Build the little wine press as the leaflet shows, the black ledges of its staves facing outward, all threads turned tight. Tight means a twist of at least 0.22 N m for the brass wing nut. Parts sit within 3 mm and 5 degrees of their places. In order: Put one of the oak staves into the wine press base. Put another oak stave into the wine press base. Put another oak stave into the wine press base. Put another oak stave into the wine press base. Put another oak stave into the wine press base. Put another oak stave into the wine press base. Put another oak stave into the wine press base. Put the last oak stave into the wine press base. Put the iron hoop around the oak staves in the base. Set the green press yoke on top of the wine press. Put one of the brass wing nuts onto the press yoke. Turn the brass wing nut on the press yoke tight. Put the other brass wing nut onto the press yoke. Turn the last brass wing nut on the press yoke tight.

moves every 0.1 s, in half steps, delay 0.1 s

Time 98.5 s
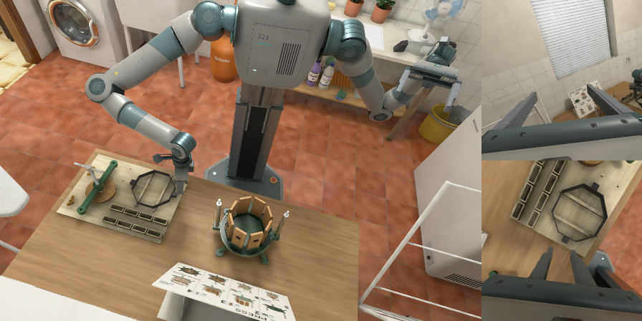C553 R465764408492600500494500600044e401683454 L649637417446507416418516555128e679714495

R477542509499544488500
R485544506497540490500
R492530503498528494500
hold
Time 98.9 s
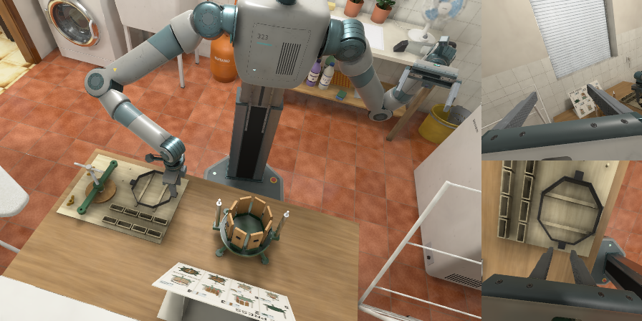C553 R461772409499600501521499598044e398684461 L649637417446507416418516555128e679714495

hold
hold
R500522503
R500544503e509514498
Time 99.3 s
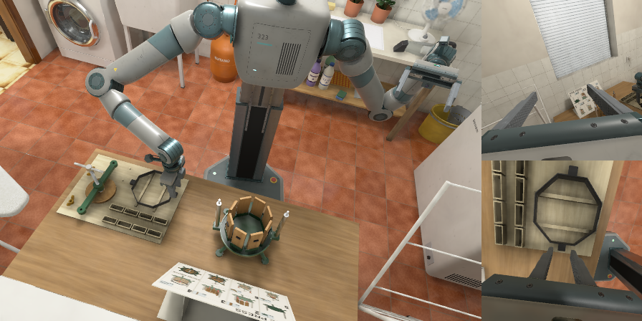C553 R461774409500600500527500596044e398684462 L649637417446507416418516555128e679714495

R501558502499498498500
R500552500
R497534502
R492514503
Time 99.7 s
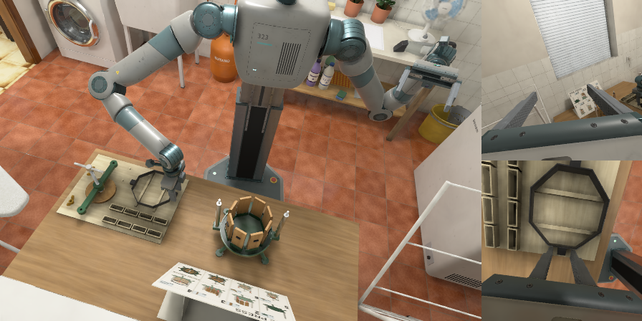C553 R461782409500600500526500597044e400687462 L649637417446507416418516555128e679714495

R492502503
hold
hold
R498498501500500500460
